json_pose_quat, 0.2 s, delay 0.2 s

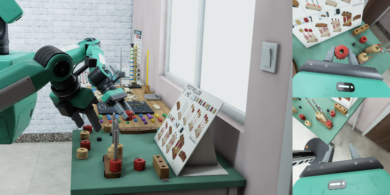R 408 -391 254, 33 46 -82, 81 -59 0, 51. L 522 112 152, 61 -37 -70, -52 -86 0, 42. Camera 499 -1319 523, 6 98 -20, 100 -6 3
{"right": {"position": [0.408, -0.391, 0.254], "rotation": [0.137, -0.850, -0.434, -0.265], "gripper": 0.051}, "left": {"position": [0.522, 0.112, 0.152], "rotation": [0.104, 0.887, -0.248, 0.376], "gripper": 0.042}}

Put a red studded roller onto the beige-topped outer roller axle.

{"left": {"position": [0.490, 0.037, 0.211], "rotation": [0.137, 0.863, -0.320, 0.367], "gripper": 0.032}}
